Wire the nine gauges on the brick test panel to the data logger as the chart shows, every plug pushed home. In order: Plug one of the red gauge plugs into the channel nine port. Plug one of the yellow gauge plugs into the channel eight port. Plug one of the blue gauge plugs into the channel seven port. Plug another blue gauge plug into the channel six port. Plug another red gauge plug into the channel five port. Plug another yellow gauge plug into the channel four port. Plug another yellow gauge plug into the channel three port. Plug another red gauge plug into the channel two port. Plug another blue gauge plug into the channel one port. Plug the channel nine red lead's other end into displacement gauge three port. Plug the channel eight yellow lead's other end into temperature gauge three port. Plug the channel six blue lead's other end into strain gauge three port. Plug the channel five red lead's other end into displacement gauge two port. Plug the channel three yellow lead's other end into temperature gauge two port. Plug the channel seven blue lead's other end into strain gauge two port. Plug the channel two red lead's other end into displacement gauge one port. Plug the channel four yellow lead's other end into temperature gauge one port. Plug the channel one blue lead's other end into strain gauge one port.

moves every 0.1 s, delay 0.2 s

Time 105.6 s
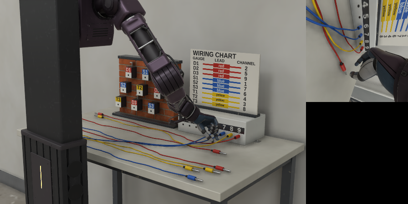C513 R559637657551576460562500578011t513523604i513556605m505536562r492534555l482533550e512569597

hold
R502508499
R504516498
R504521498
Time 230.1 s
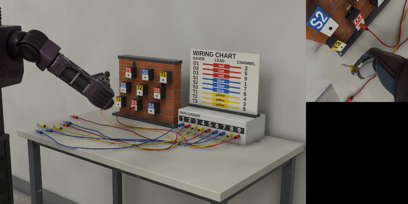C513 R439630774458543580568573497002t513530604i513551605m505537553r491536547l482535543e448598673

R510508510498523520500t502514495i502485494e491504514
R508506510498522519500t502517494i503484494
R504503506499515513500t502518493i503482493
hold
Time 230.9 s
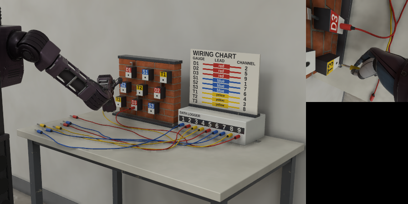C513 R446634779478535591532591472001t513530604i513551605m505537553r491536547l482535543e443601679

R501499503499500500500
R502498505499501501500t500508498i501492498m500500501
R502498505499501501500
R503498505499501501500
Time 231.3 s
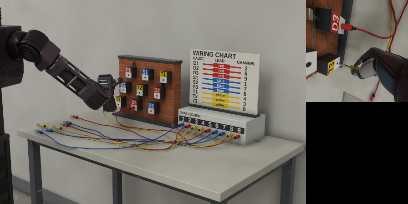C513 R446634780478536591532591472003t513529604i513551605m505538552r491536547l482535543e443601679

R503498505
R503499505
R503499505
R503499504
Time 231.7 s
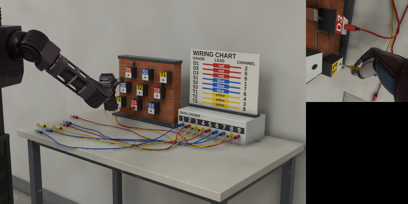C513 R448633782479537591530591471003t513530604i513551605m505538553r491536547l482535543e442600682

R503499504
R498500499t503510497i502489497
R497500498
Rt503511496i502489496
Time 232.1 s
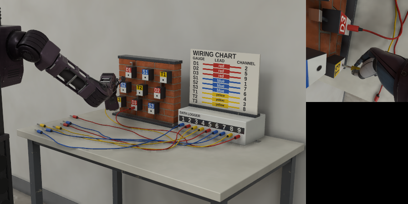C513 R449633783479537591530591471002t511530604i513551605m505538553r491536547l482535543e442599684

hold
hold
Rt500505499
Rt500506498i501494498
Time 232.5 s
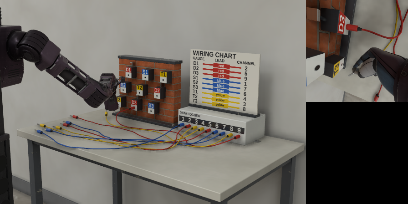C513 R448633782479537591530591471000t514536602i514545603m505538553r491536547l482535543e442599683

Rt499498502i499502502m500498509r500498508l501498507
Rt499499502
Rt500500501i500500501
Ri500498501
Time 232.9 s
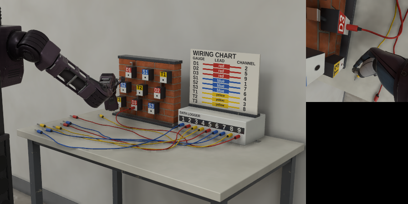C513 R448633782479537591530591471000t513535604i514546605m506537558r491534551l482533547e442599683

R499498497t500488500i499509500
R500497494
R501495490
R502494486
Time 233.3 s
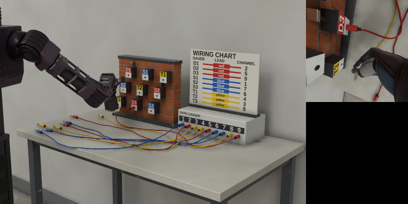C513 R449633782479537591530591470000t513530605i513549606m505536562r491534555l482533550e442599683

R501493484
R500494483
R498494484499495495500
R497494485498488487500
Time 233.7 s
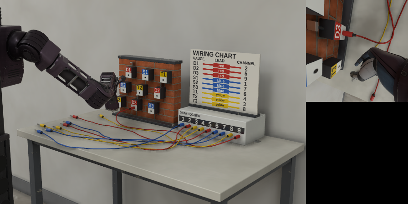C513 R450631777479537591530591471010t513523604i513555605m506536562r491534555l482533550e444599678

R494494487498482480500
R491496488498480478500
R488498492498480478500
R486500498498480478500
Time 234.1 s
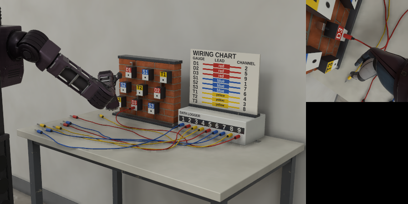C513 R448629771472543586551583476010t513523604i513555605m506536562r491534555l482533550e448598673

R485502504498480478500
R485504507497480478500e502495508
R486505509497480478500
R488504511498480477500
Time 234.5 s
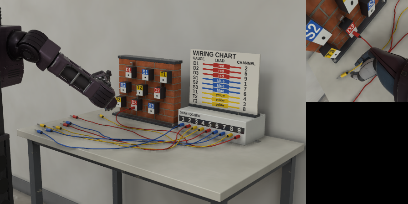C513 R443630770465554576577563491010t513523604i513555605m506536562r491534555l482533550e449597672

R489505512498480477500
R490505513498480478500
R492506514498480478500
R493506514498480478500
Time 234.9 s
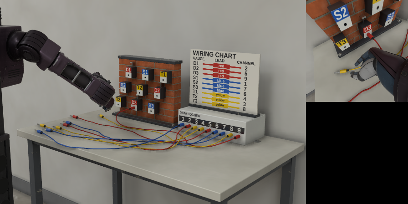C513 R439633774464567565592537513010t513523604i513555605m506536562r491534555l482533550e449596676

R496506514498480478500
R499507513498480478500
R501505510498485483500e501493508
R500502505499492490500
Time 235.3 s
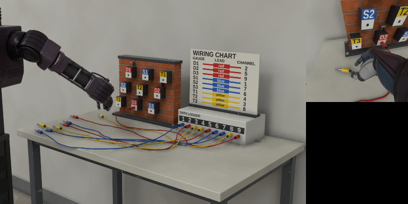C513 R437636779469578554592511537010t513523604i513555605m506536562r491534555l482533550e448595680

hold
hold
hold
hold
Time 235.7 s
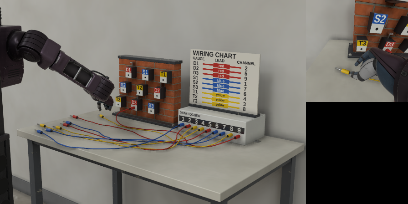C513 R438637781474582551588500547010t513523604i513555605m506536562r491534555l482533550e448593683

R495509510500499501500
R491517519
R490522521500498500500
R493520515501498500500
R496517508501498500500
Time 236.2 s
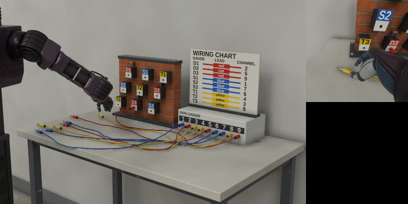C513 R436640784472582550588501547010t513523604i513555605m506536562r491534555l482533550e445594686

R498512502
R498506500
R499502500
R499500500
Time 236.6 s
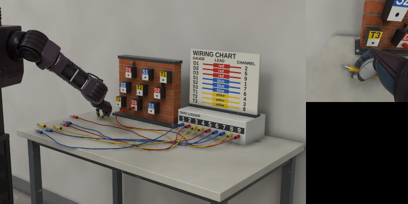C513 R434647788471582550587500550010t513523604i513555605m506536562r491534555l482533550e440597690

Rt500505500i500496500
hold
Rt500505500i501495500
Rt500505500i501495500
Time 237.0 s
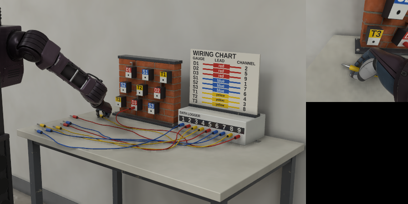C513 R434647788471581550587500550010t513523605i513555605m506536562r491534555l482533550e440597690

Rt499505500i500497500
Rt500504499i500496499
Rt500508497i501492497m500500498r500500498l500500498
Rt501511495i502488495m500500497
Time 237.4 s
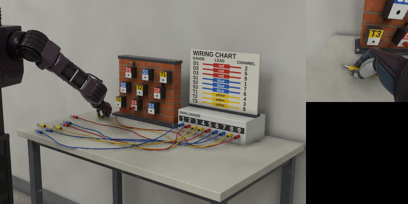C513 R434647788471581550587500550003t513528605i513551606m506536562r491534555l482533550e440597690

Rt500507498i501493498r500500497l501500498
Rt500505498i501496498m500500497l501500498
Rr500500498
Rm500500497r500500498l500500498
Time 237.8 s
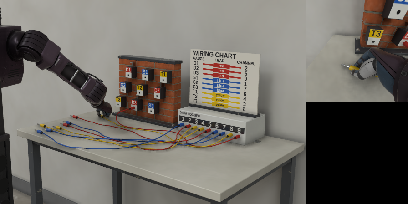C513 R434648788471582550587500549002t513528604i513550605m506537559r491534553l482533548e440597690

hold
hold
R498494498t501507498i501493498m500501499r500501498l500501499
R497488496500501501500t501508498i501492498m500501498
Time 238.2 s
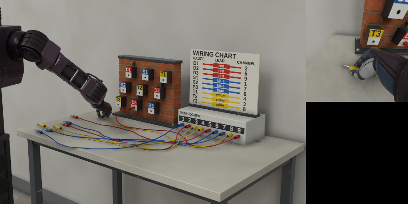C513 R434648788471582550587500549003t513528604i513551605m506537556r491534551l482533546e440597690

R497482493501507508500r500501498l500501499
R496479491501514516500m500500498l500501498e507498493
R496479489502519521500e506499492
R496479488502520522500t501508497i501491497r500501499
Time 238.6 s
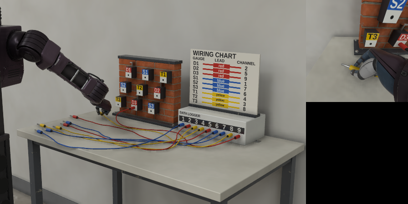C513 R434643787469579552589506545003t513528604i513550605m506538554r491535549l482534545e441597688

R497481486502520522500t501510497i502489497r500501499l500501499
R498481484502520522500t501512496i502488496r500501499
R501483482502520522500t501514495i502486494
R503485481502520522500t502516494i502484493
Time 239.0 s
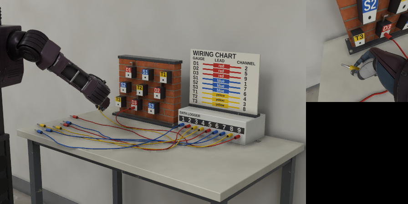C513 R433635782462568563592532521002t513529604i514550605m506537553r492536548l481535543e443597684

R507489481502520522500t502518494i503483493
R511494482502519522500t502518493e506502483
R515501489502520522500t502515495i502486495m500501499e504502487
R518506497502520522500t501509497i501491497
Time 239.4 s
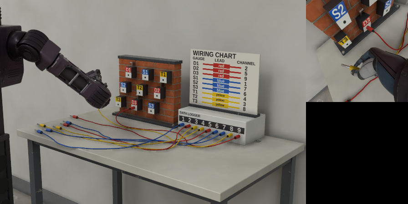C513 R435629776463555574581558498002t513529604i513550605m506537553r492536547l481535543e445599678

R518509505502520522500t501508498i501492497
R517510509502520522500t502510497i502489496
R513509510502520522500t502512496i502487495
R509507509502519521500t502514495i502486495
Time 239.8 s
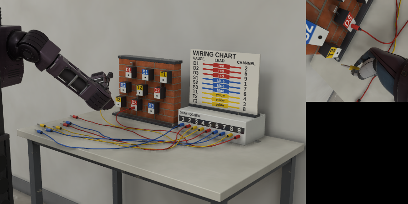C513 R442631775469543585558579481003t513529604i513550605m506538552r492536547l481535543e445600676

R504504506502512514500t502516494i503484494
Rt502518493i503483493
R500500500500501500500t502515494i503485494
Rt501509497i501491497
